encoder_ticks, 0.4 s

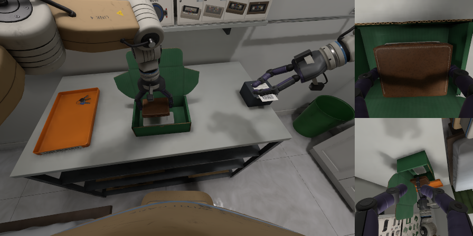R joints 116 63 -106 100 -52 39 -16, 428 -253 1016, 12 70 -70, -95 29 13, 20, tips 0 -18 146, 0 18 147. L joints 106 -6 -116 59 -74 26 72, 463 84 886, -1 1 -100, -11 99 1, 102, tips 0 60 146, 0 -59 147. Torso joints 452. Base. Head 0 54. Camera 100 -3 1312, 58 0 -81, 0 -100 0
3364,2764,838,3189,1453,2487,1866,20,0,-18,146,0,18,147,3258,1978,733,2718,1203,2345,2863,102,0,60,146,0,-59,147,452,0,0,2048,2047,2663

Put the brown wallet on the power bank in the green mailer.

3364,2763,838,3189,1453,2487,1867,20,0,-19,146,0,18,147,3257,1976,738,2719,1206,2337,2868,87,0,48,147,0,-41,148,452,0,0,2048,2047,2663
